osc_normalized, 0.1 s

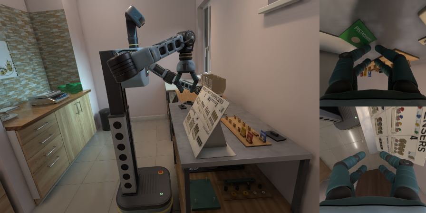R 322 -369 321, 0 0 -100, 97 -25 0, 29, tips 19 -23 131, 19 23 131, -19 23 131, -19 -23 131. L 553 -46 26, 28 -49 -83, 87 50 0, 7, tips 19 12 131, 19 -11 131, -19 -12 131, -19 12 131. Base. Camera 196 -1145 494, -1 95 -30, 100 -2 -9

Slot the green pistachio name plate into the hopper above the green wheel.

[0.000, 0.000, 0.000, 0.000, 0.000, 0.000, 0.47, 0.000, 0.000, 0.000, 0.000, 0.000, 0.000, 0.000, 0.000, 0.000, 0.000, 0.000, 0.000, -0.011, 0.021, -0.001, 0.000, 0.000, 0.000, 0.87, 0.000, 0.000, 0.000, 0.000, 0.000, 0.000, 0.000, 0.000, 0.000, 0.000, 0.000, 0.000, 0.000, 0.000, 0.000]
